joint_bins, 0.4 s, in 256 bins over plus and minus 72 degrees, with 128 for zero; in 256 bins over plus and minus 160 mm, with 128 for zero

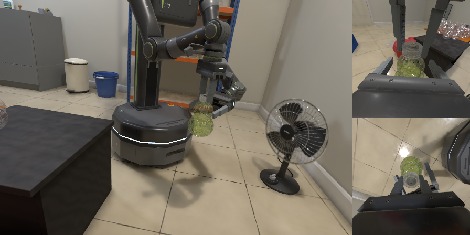R joints 28 -7 83 -5 -110 112, 540 -140 163, 0 0 -100, -97 25 0, 41. L joints 35 -12 29 79 -62 -114, 539 -143 115, 8 -97 -24, -100 -9 0, 98. Torso joints 452. Camera 985 -634 326, -72 60 -36, 60 79 11

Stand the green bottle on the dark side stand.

126 140 132 139 126 126 73 128 128 128 128 128 128 228 128
